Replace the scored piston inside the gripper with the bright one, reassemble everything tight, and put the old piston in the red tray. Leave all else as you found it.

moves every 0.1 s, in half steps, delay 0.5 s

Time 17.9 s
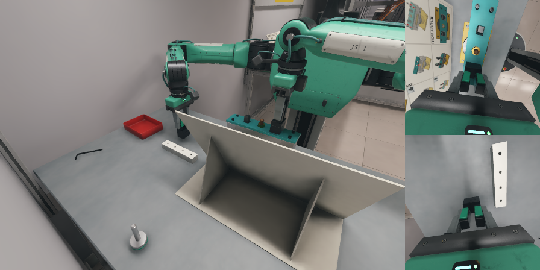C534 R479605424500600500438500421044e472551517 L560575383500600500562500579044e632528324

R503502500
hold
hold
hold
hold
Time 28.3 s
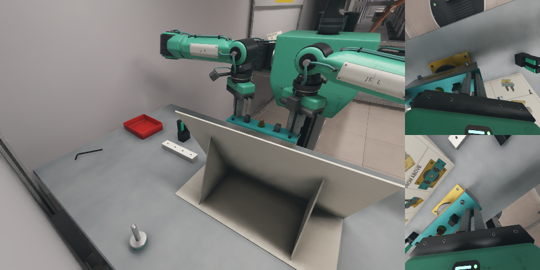C534 R532587409500600499458500591009e471537478 L571588380500600501550500414008e640545318

R502496504500384500500 L502496501498384499500
R502496504500384500500 L502496501498384499500
R502496504502386501500 L502496501500386500500e502478504
R502496504502386501500 L502496501500386500500
R500496503500384500500e500512497 L502496501500384500500
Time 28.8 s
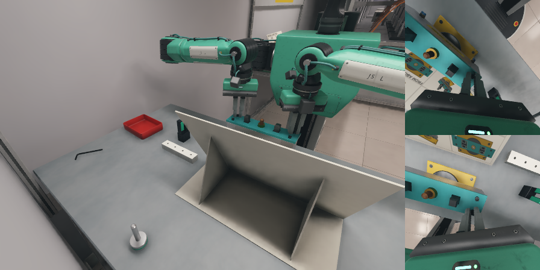C534 R532587409500600499400500509009e470541477 L571588380500600501600500501008e642540318

R500496503500384500500 L502496501500384500500
R500496503500386500500 L502496501500386500500
R500496503500386500500e501512496 L502496501500386500500e504474505
R500496503500386500500 L502496501500386500500
R500496503500384500500 L502496501500384500500
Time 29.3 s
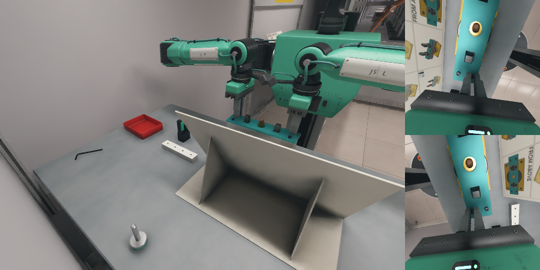C534 R532587409500600500443500418009e470544476 L571588380500600500549499587008e642534319

R502496501500386500500e501508496 L502496501500386500500
R502496501500384500500 L502496501500384500500e505472506
R502496501500386500500 L502496501500386500500
R502496501500384500500 L502496501500384500500
R502496501498384499500 L502496501500384500500e504472508
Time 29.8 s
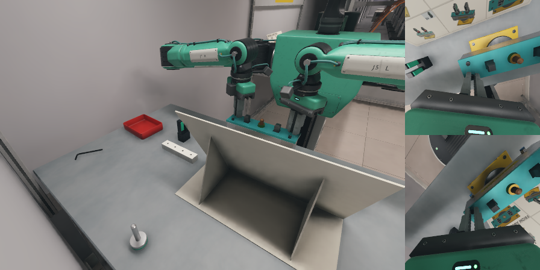C534 R532587409500600500543500410009e470547475 L571588379500600500449500586008e643528320

R502496501498394499500 L502496501499394502500
R502496501500432500500 L502496501499432502500
hold
R502496501500496500500 L502496501500496500500
hold
